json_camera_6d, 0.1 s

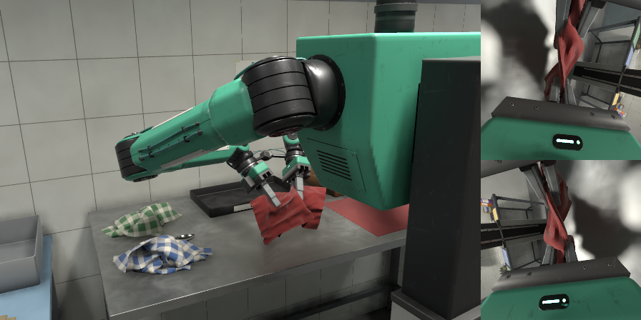R 176 118 1251, -2 88 -48, -34 45 83, 15. L 103 131 1211, 58 80 -16, 36 -43 -83, 6. Base. Camera 567, -3 -96 -27
{"right": {"position": [0.176, 0.118, 1.251], "rotation": [-0.939, -0.177, -0.293, -0.343, 0.447, 0.826], "gripper": 0.015}, "left": {"position": [0.103, 0.131, 1.211], "rotation": [0.728, -0.421, 0.541, 0.363, -0.433, -0.825], "gripper": 0.006}, "base": [0.000, 0.000, 0.000]}

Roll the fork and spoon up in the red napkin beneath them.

{"right": {"position": [0.178, 0.116, 1.249], "rotation": [-0.956, -0.149, -0.253, -0.292, 0.587, 0.755], "gripper": 0.010}, "left": {"position": [0.104, 0.129, 1.209], "rotation": [0.716, -0.395, 0.576, 0.298, -0.573, -0.764], "gripper": 0.005}, "base": [0.000, 0.000, 0.000]}
